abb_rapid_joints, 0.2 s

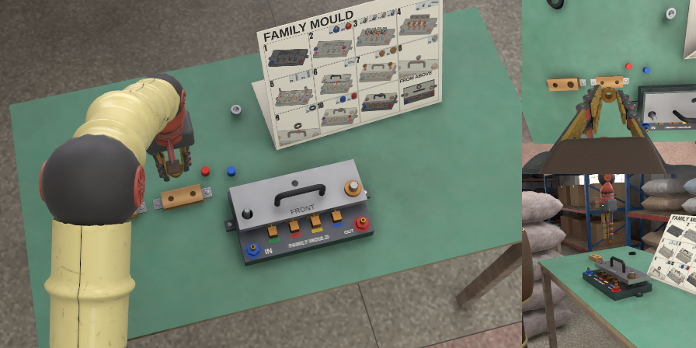R joints 37 18 31 92 2 38 -19, 480 -333 162, 2 2 -100, -34 -94 -2, 29. Torso joints 284. Base. Camera -99 -149 1433, 33 -23 -91, -56 -83 1
MoveAbsJ [37.3,18.0,31.5,92.4,2.2,37.8,-19.4], vmax, fine, tool0;
g_MoveTo 28.7;
Set_torso [283.9];
Set_base [0.0,0.0,0.0];

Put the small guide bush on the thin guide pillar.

MoveAbsJ [43.3,16.0,32.4,94.8,1.5,37.0,-24.9], vmax, fine, tool0;
g_MoveTo 19.0;
